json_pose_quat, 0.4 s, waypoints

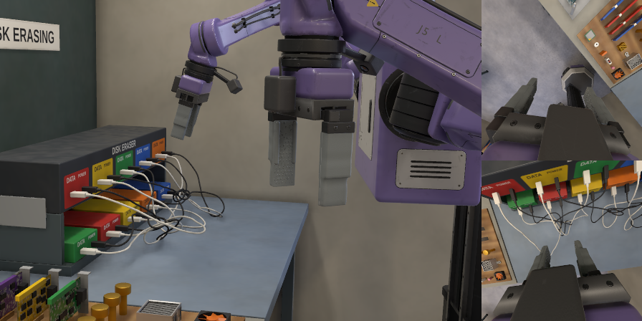R 503 -188 1131, 28 -3 -96, -12 -99 0, 50. L 255 522 1161, 0 0 -100, 48 -88 0, 94. Base. Camera 281 1201 1292, 7 -99 -16, -100 -7 2
{"right": {"position": [0.503, -0.188, 1.131], "rotation": [0.006, 0.988, -0.061, 0.140], "gripper": 0.050}, "left": {"position": [0.255, 0.522, 1.161], "rotation": [0.001, 0.968, 0.249, -0.001], "gripper": 0.094}, "base": [0.000, 0.000, 0.000]}

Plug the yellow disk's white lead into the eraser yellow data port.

{"right": {"position": [0.476, -0.191, 1.142], "rotation": [0.007, 0.989, -0.062, 0.138]}, "left": {"position": [0.256, 0.523, 1.161]}, "base": [0.000, 0.000, 0.001]}
